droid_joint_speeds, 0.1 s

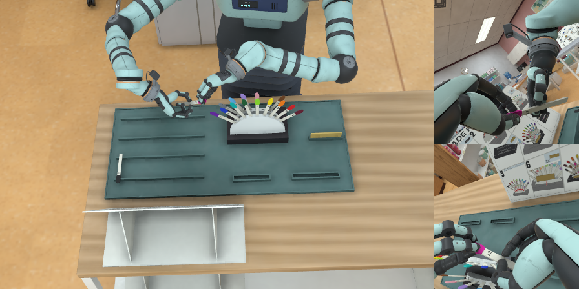R joints 69 58 -40 78 147 -89 84, 555 -146 231, -50 82 -27, 72 23 -65, 1, tips 15 28 91, 16 46 92, 6 37 56. L joints 78 29 -50 104 41 -64 74, 558 -111 257, 44 -45 -78, -63 46 -62, 0, tips 14 -35 104, 18 -46 103, 4 -46 102. Torso joints 215. Base. Camera 1625 192 1605, -56 -14 -82, -17 98 -6

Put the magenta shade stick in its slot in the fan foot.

[0.00, 0.00, 0.00, 0.00, 0.00, 0.00, 0.00, 0.99, 0.000, -0.020, 0.005, -0.001, 0.020, 0.006, 0.000, 0.000, 0.000, 0.00, 0.00, 0.00, 0.00, 0.00, 0.00, 0.00, 1.00, 0.000, 0.000, 0.000, 0.000, 0.000, 0.000, 0.000, 0.000, 0.000, 0.000, 0.000, 0.000, 0.00]
